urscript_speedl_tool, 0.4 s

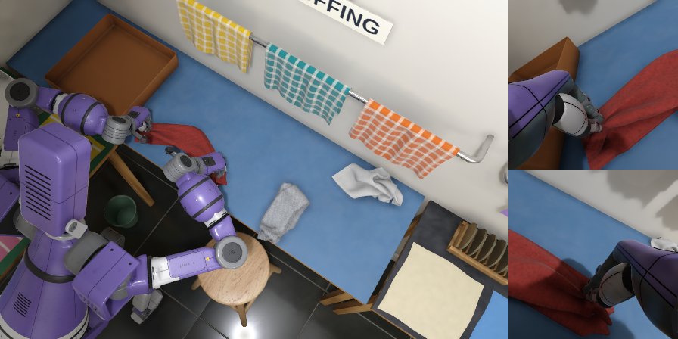R -122 1318 501, 3 100 1, 86 -3 51, 0, tips 13 42 124, 21 47 125, 5 49 126, -13 47 122. L -367 1317 658, 0 100 3, -25 3 -97, 0, tips 15 -40 125, 22 -50 126, 8 -50 125, -12 -47 121. Base. Camera 2126, 1 93 35, 100 -1 0

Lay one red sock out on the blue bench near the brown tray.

speedl(in_tool([-0.003, -0.008, 0.009, 0.05, 0.01, 0.00]), a=5) # right
rq_move(255) # right
set_thumb([0.000, 0.000, 0.000]) # right
set_index([0.000, 0.000, 0.000]) # right
set_middle([0.000, 0.000, 0.000]) # right
set_ring([0.000, 0.000, 0.000]) # right
speedl(in_tool([-0.004, 0.008, 0.010, -0.05, 0.01, 0.00]), a=5) # left
rq_move(255) # left
set_thumb([0.000, 0.000, 0.000]) # left
set_index([0.000, 0.000, 0.000]) # left
set_middle([0.000, 0.000, 0.000]) # left
set_ring([0.000, 0.000, 0.000]) # left
set_base([0.000, 0.000, 0.000])
